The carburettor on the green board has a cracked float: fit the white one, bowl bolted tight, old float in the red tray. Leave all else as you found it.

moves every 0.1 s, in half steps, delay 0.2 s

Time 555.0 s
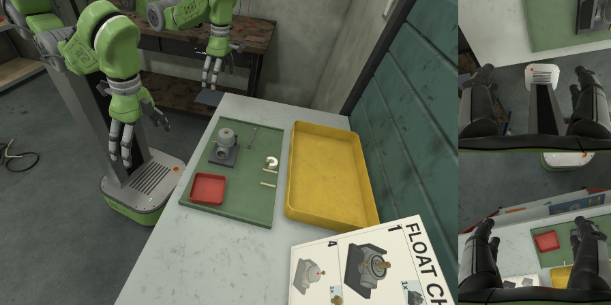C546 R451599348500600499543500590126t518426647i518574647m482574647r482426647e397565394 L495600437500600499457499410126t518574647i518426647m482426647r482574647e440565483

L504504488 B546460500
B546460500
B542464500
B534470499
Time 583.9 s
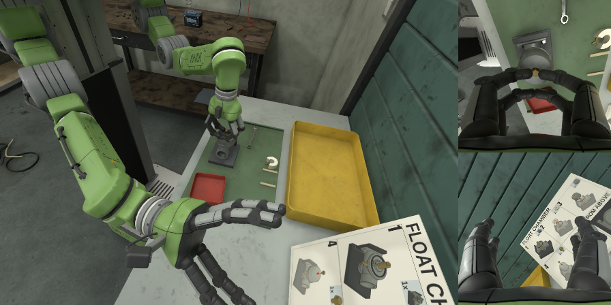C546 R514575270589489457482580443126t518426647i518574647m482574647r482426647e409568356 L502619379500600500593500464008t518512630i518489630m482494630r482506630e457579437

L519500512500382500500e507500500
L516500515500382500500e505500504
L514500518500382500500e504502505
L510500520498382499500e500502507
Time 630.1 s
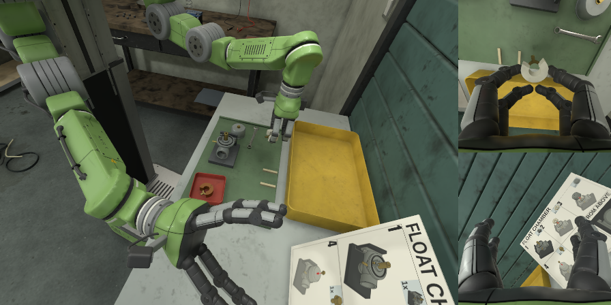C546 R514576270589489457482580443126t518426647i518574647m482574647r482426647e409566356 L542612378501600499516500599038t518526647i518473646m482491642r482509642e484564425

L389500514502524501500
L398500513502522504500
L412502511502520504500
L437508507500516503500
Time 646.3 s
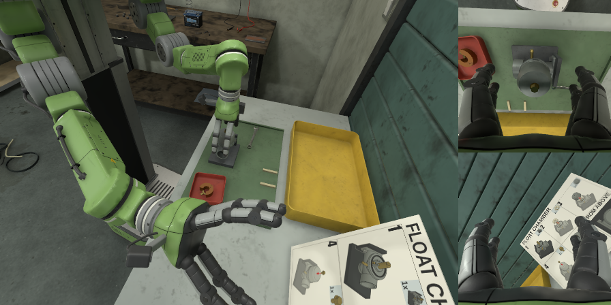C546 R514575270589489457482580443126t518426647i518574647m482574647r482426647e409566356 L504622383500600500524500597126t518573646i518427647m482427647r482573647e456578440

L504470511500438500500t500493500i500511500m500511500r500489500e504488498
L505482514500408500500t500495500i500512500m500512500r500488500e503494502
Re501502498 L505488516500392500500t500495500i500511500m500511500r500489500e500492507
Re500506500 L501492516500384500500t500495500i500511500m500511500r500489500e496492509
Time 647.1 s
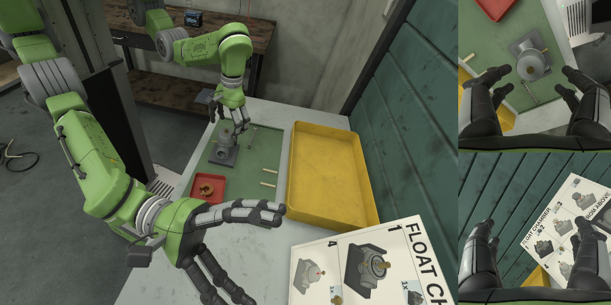C546 R514575271589489457482580443126t518426647i518574647m482574647r482426647e409567356 L505614387500600500423500564078t518551647i518458645m482457645r482543645e456574442

L492494504500412500500t500491492i500510492m500511492r500490492
L493494502500432500500t500491489i500510497m500510496r500490497
L494496501500450500500t500488488i500510499m500509499r500490499
L496498499500470500500t500490492i500505500m500505500r500495500
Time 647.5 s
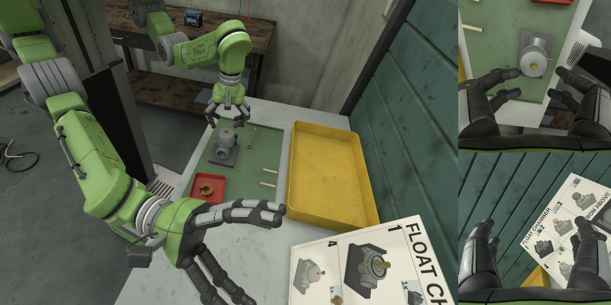C546 R514575270589489457482580443126t518426647i518574647m482574647r482426647e409567356 L504613388500600500400500500051t518539641i518472631m482472631r482528631e456578441

L497498500t500492496i500505500m500505500r500495500
L499498502500498500500t500495499m500504500r500496500
Lt500495500i500503500r500497500
Lt500493500
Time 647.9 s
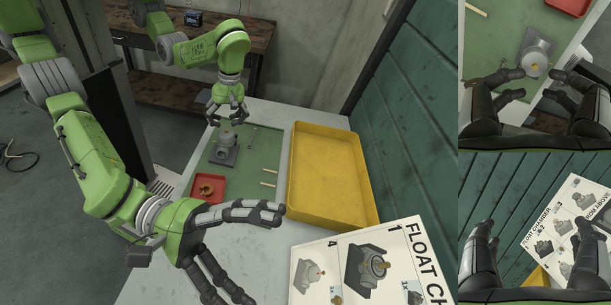C546 R514575270589489457482580443126t518426647i518574647m482574647r482426647e409567356 L503612388500600500402500481031t518527631i518480631m482479631r482520631e456578441

Lt500496499i500503499m500503499r500497499
Li500501500m500501500r500499500
Lt500499499i500502499m500503499r500498499
Lt500495498i500507497m500507497r500494497
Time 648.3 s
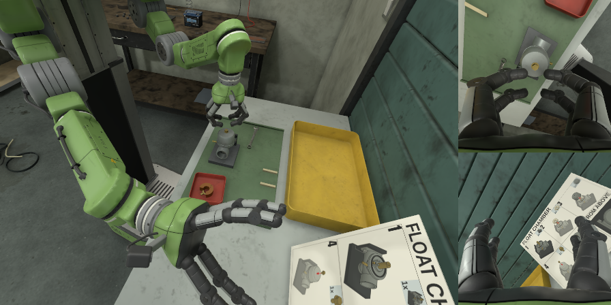C546 R514575270589489457482580443126t518426647i518574647m482574647r482426647e409567356 L503612388500600500402500481022t518520630i518483630m482483630r482517630e456578441

Lt500498500i500499500m500499500r500501500
Lt500499501
Lr500504502
L499502502i500498501
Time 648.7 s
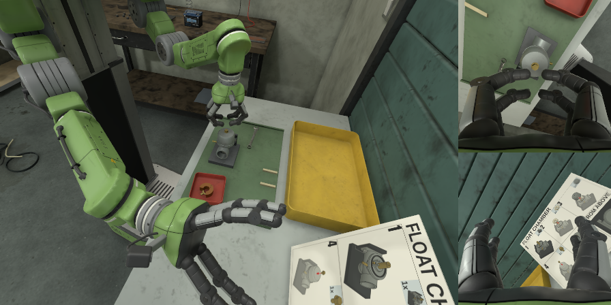C546 R514575270589489457482580443126t518426647i518574647m482574647r482426647e409567356 L503612388500600500402500482016t518517629i518485629m482485629r482515629e456578441

L499516502
L499528502
L499528502
L498520503
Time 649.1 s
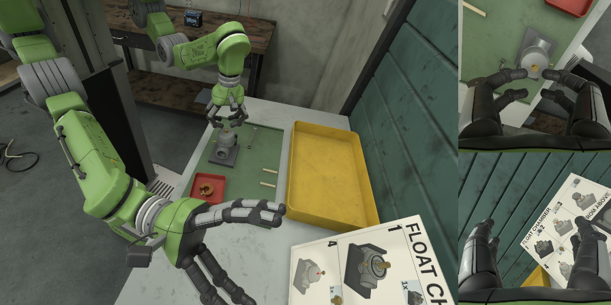C546 R514575270589489457482580443126t518426647i518574647m482574647r482426647e409567356 L503615388500600500402500481020t518518630i518482630m482482630r482518631e456579441

L498512503
L498508503
L499504502
hold
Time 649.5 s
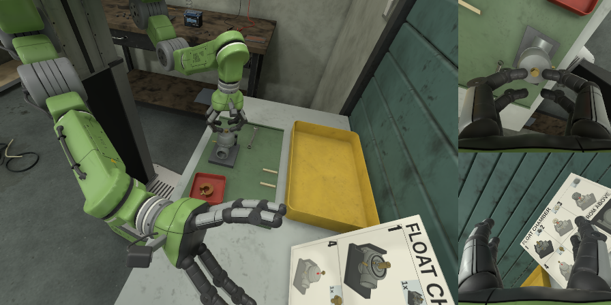C546 R514575270589489457482580443126t518426647i518574647m482574647r482426647e409567356 L503619388500600500402500482020t518518630i518482630m482482630r482518631e455583442

hold
Lt500499500r500499500
L499498502500502500500t500494500i500505500m500505500r500495500
L500498503500504500500t500495500
L500498503500506500500t500496500i500505500r500495500
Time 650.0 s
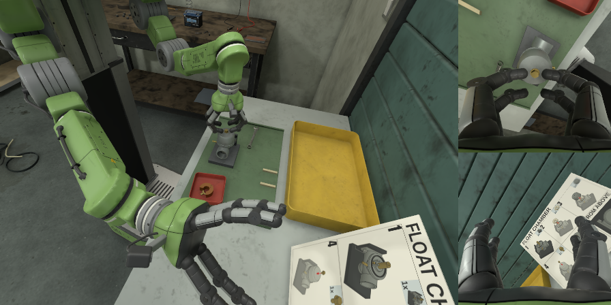C546 R514575270589489457482580443126t518426647i518574647m482574647r482426647e409567356 L503619388500600500402500482019t518517630i518482631m482482630r482517631e455583442

L500500503498510499500t500502500i500505500m500505500r500495500
L500500503498514499500i500505500r500495500
L502500501500520500500i500500499m500505500r500495500
L503500502502534501500i500499500m500505500r500495500
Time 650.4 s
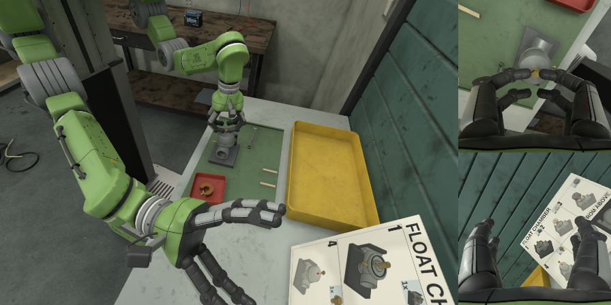C546 R514575270589489457482580443126t518426647i518574647m482574647r482426647e409567356 L504619388500600500401500487011t518514631i518488631m482489630r482511631e455583442

L506500502500554500500m500505500r500495500
L510500500500580500500t500498499i500502499m500501499r500498499
L514498495500604500500t500495498i500506497m500504497r500496496
L515498494500614500500
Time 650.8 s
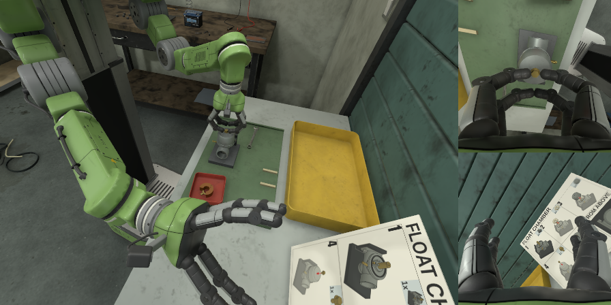C546 R514575270589489457482580443126t518426647i518574647m482574647r482426647e409567356 L505619388500600500401500517012t518515630i518487631m482493631r482506631e456582442

L513500490500618500500i500506498r500495497
L510500487500618500500m500504498
L505500486498618499500t500497499
L502500484498618499500
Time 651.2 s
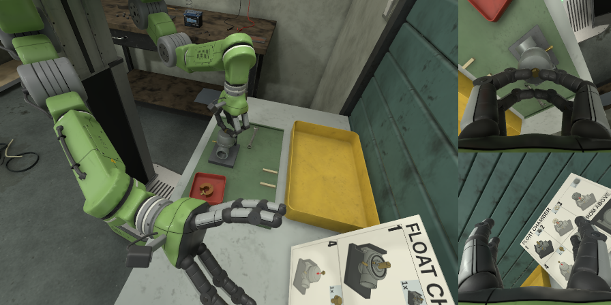C546 R514575270589489457482580443126t518426647i518574647m482574647r482426647e409567356 L508619386499600500445499583008t518513630i518489630m482493630r482506629e458578440

L499500484500618500500
L495500486500618500500
L492502487500618500500
L488500489498618499500
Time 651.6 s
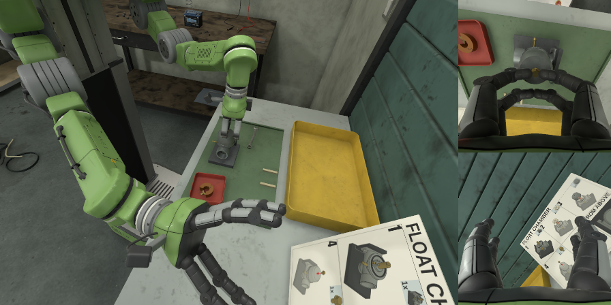C546 R514575270589489457482580443126t518426647i518574647m482574647r482426647e409567356 L509619382499600500525500597008t518512630i518489630m482493630r482505630e459574438

L486500489498618499500
L485500493500618500500
L482500497500618500500
L482500501500618500500
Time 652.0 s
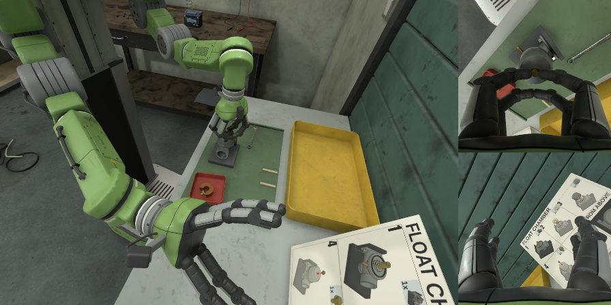C546 R514575270589489457482580443126t518426647i518574647m482574647r482426647e409567356 L506619379500600500589500546008t518512630i518489630m482493630r482505630e458571438

L482500504498618499500
L484500508500618500500e489500512
Re500500500 L484500511500618500500e490512510
L486500515500618500500e492510511
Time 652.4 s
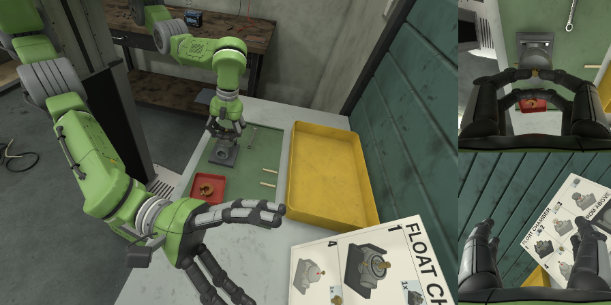C546 R514575270589489457483580443126t518426647i518574647m482574647r482426647e409567356 L502619379500600500593500464008t518512630i518489630m482493630r482505630e456567439

L489500517500620500500e490506513
Re500498500 L494500518500620500500e493508512
Re500496500 L495500519500618500500e494510511
L500500520502618501500e496502509
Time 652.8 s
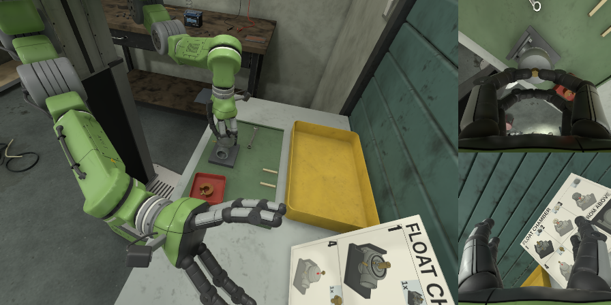C546 R514575271589489457483580443126t518426647i518574647m482574647r482426647e409567356 L500619382501600500535500406008t518512630i518488630m482493630r482505630e453569442

L504500518502618501500e498500509
L507500518500618500500e501502506
L511500516500618500500e501498506
L513500512502618501500e504496501
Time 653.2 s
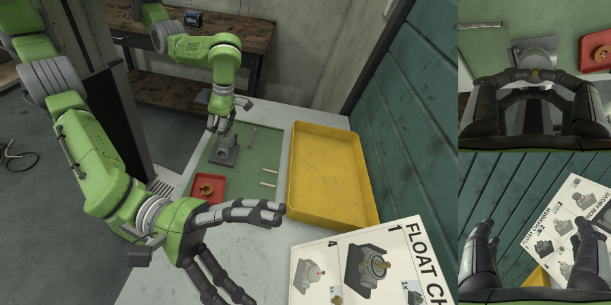C546 R514575271589489457482580443126t518426647i518574647m482574647r482426647e409566356 L500619386500600500454500411008t518512630i518488630m482493630r482505630e452570444

L516500509502612501500e507496498
L509500504500572500500
L503500502500530500500
hold
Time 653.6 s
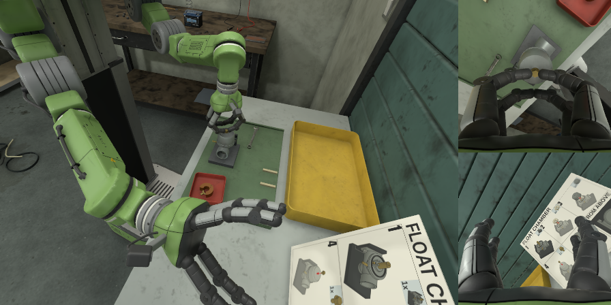C546 R514575271589489457482580443126t518426647i518574647m482574647r482426647e409566356 L503619388500600500404500471008t518512630i518489630m482493630r482505630e453569445

hold
L497500500500496500500t500498499i500504499m500503499r500497499
L497500500500494500500t500499500i500501500m500501500r500499500
L497500500500492500500t500501500i500499500m500499500r500501500
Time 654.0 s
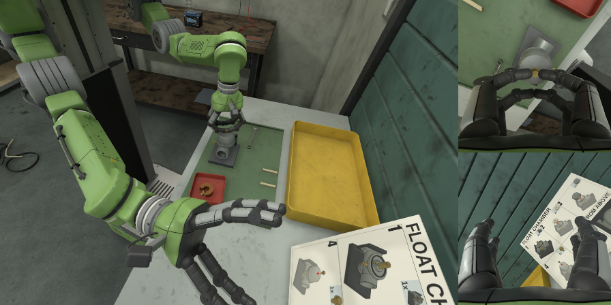C546 R514575271589489457482580443126t518426647i518574647m482574647r482426647e409566356 L503619388500600500403500477008t518512630i518489630m482493630r482505630e453569445

L497500500500486500500t500502500
L494500501500472500500t500503500i500498500m500498499r500502499
L491500498500454500500t500503500i500497500m500497500r500502500
L488500496500424500500t500503500i500496500m500496500r500504500
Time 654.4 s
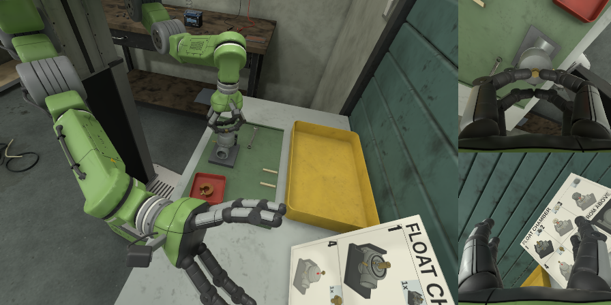C546 R514575270589489457482580443126t518426647i518574647m482574647r482426647e409566356 L503619388500600500405500468010t518514630i518488630m482492630r482507630e453569445

L486498492500398500500t500501500m500494500r500508500
L488498489500384500500i500499500m500495500r500507500
L491498486500380500500
L492500484500380500500m500498501r500502501
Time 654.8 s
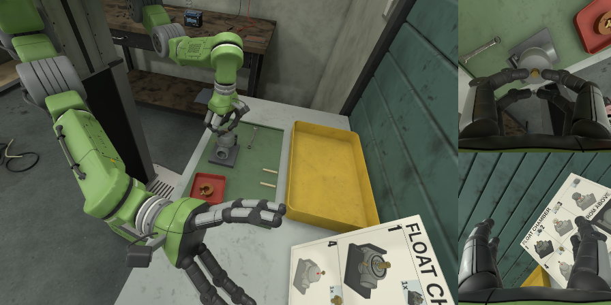C546 R514575271589489457482580443126t518426647i518574647m482574647r482426647e409566356 L501619386500600500438500421017t518517630i518484630m482487630r482513630e452572444

L498500483498380499500
L502500484498380499500
L505498484500380500500
L508498486500380500500e515506481
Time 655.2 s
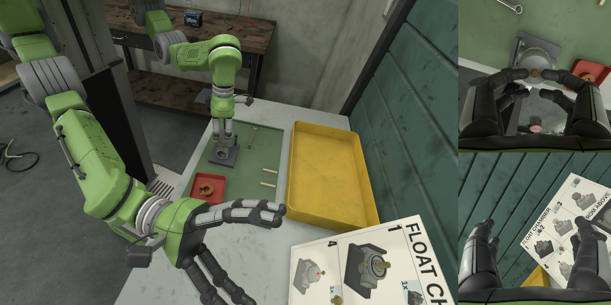C546 R514575270589489457482580443126t518426647i518574647m482574647r482426647e409566356 L500619382500600500519500402016t518516630i518484630m482484630r482516631e454577441

L513498490500380500500e512498484
L513500492500380500500e511498488
L515500497500380500500e512500491
L517498501498380499500e510500493
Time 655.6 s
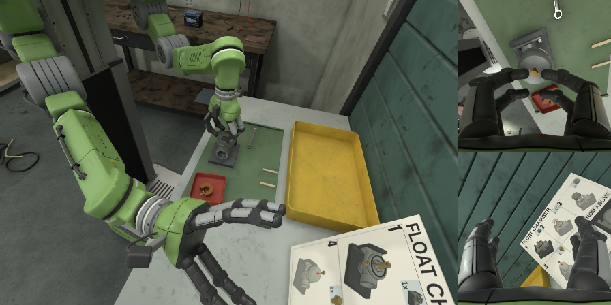C546 R514575270589489457482580443126t518426647i518574647m482574647r482426647e409566356 L502619379500600500587500450016t518516630i518484630m482484631r482516631e456579438

L518498503498380499500
L517498508500380500500e510502497
L514498511500380500500e507498500
L513498512500380500500e505496504
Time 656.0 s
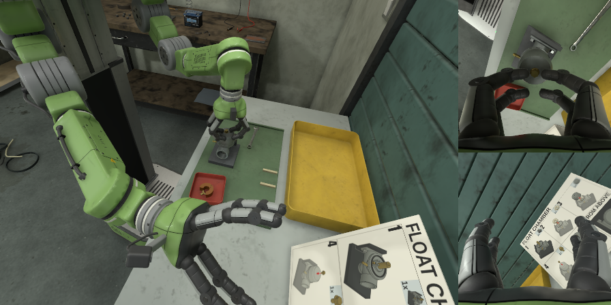C546 R514575270589489457482580443126t518426647i518574647m482574647r482426647e409566356 L506619379500600500594500533016t518516630i518484630m482484631r482516631e458579436

L509500517500380500500e502502507
L507500520500380500500e500502507
L503500520500380500500e497502510
Re500508500 L498498519498380499500e494500511
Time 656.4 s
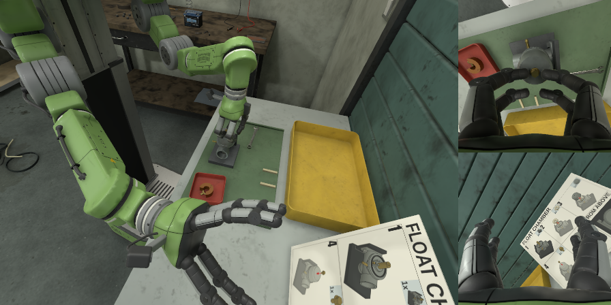C546 R514575270589489457482580443126t518426647i518574647m482574647r482426647e409566356 L508619382500600500537500593016t518516630i518484630m482484631r482516631e460579437

L495498519500380500500e492500514
L493500520500380500500e492502511
L488498516500380500500e490502510
L485498513500380500500e490504510
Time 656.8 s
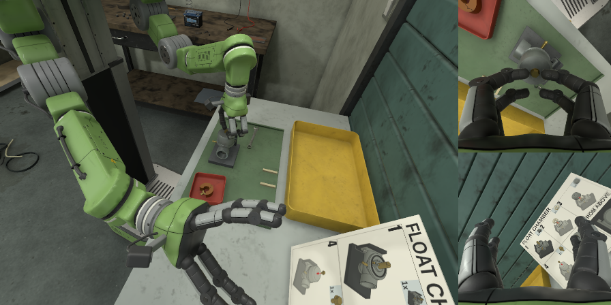C546 R514575271589489457482580443126t518426647i518574647m482574647r482426647e409567356 L508619385500600500454500589016t518516630i518484630m482484631r482516631e458579439

L482498511500380500500e489506512
L481500508500380500500
L482500504500388500500
L489500502500428500500
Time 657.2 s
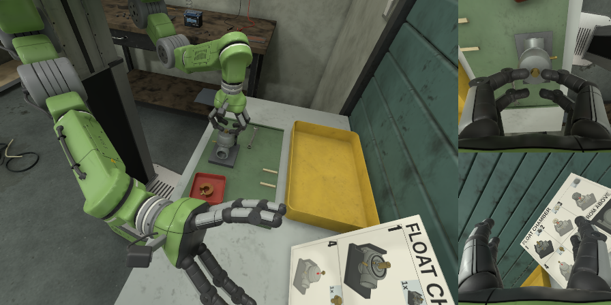C546 R514575270589489457482580443126t518426647i518574647m482574647r482426647e409567356 L505619388500600500403500524016t518516630i518484630m482484631r482516631e456580442

L494500501500472500500
hold
hold
L499498502500502500500t500497500i500502500m500503500r500497500
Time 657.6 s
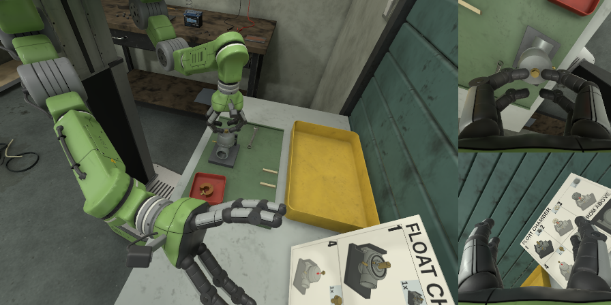C546 R514575270589489457482580443126t518426647i518574647m482574647r482426647e409567356 L503619388500600500402500481016t518516630i518484630m482484631r482516631e455583442

L499498502500504500500t500495500i500505500m500505500r500495500
L500498503500508500500m500505500r500495500
L500500503500510500500t500496500i500505500m500505500r500495500
L500500503500514500500t500502500i500499500m500505500r500495500
L503500502500520500500i500499500m500505500r500495500
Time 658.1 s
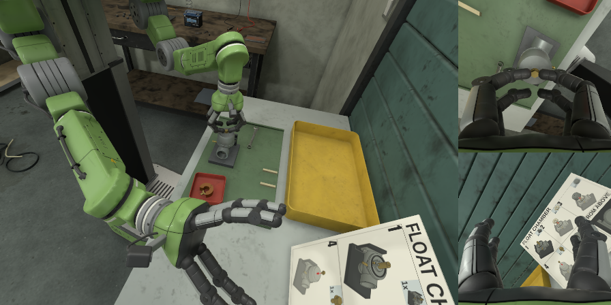C546 R514575270589489457482580443126t518426647i518574647m482574647r482426647e409567356 L503619388500600500401500484009t518512630i518487631m482488631r482512631e455582442

L503500502500534500500m500505500r500495500
L507500500500552500500t500496499i500505498m500503498r500496498
L510500500500580500500t500494498i500508497m500505496r500495496
L514498498500604500500
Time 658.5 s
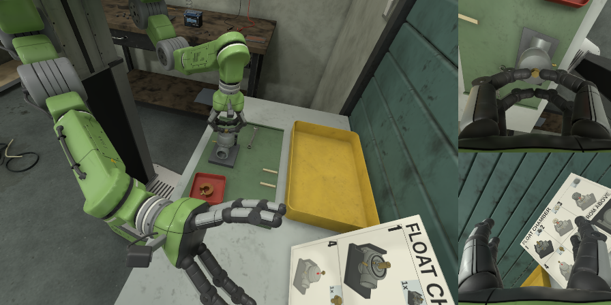C546 R514575270589489457482580443126t518426647i518574647m482574647r482426647e409567356 L504619388500600500400500499011t518514630i518487631m482493631r482507631e455582442

L515500494500616500500
L514500491500618500500m500504498
L511500488500618500500
L508500486500618500500
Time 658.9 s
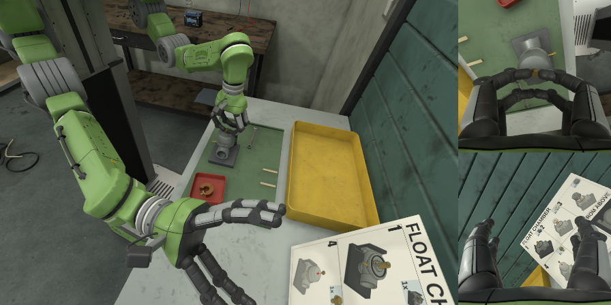C546 R514575270589489457482580443126t518426647i518574647m482574647r482426647e409567356 L507619387500600500422500562008t518512630i518488630m482494630r482506630e457578441

L504500485498618499500
L501500486498618499500
L497500485500618500500
L494500485500618500500
